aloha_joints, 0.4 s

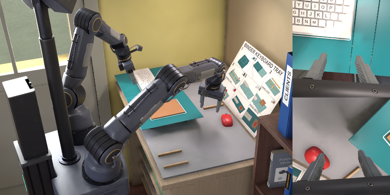R joints -14 61 5 50 -15 71 -17, 633 -29 113, 2 18 -98, -62 77 12, 64. L joints -38 29 -77 109 30 44 -61, 429 364 136, 24 -4 -97, -17 -99 0, 55. Torso joints 480. Base. Camera -270 -1340 1111, 35 78 -51, 90 -44 -6
[-0.672, 0.498, -1.341, 1.908, 0.520, 0.773, -1.070, 0.50, -0.241, 1.066, 0.084, 0.874, -0.260, 1.237, -0.300, 0.58, 0.480, 0.000, 0.000, 0.000]

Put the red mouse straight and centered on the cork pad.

[-0.673, 0.497, -1.341, 1.909, 0.520, 0.773, -1.070, 0.50, -0.146, 1.119, 0.164, 0.769, -0.271, 1.151, -0.612, 0.58, 0.480, 0.000, 0.000, 0.000]
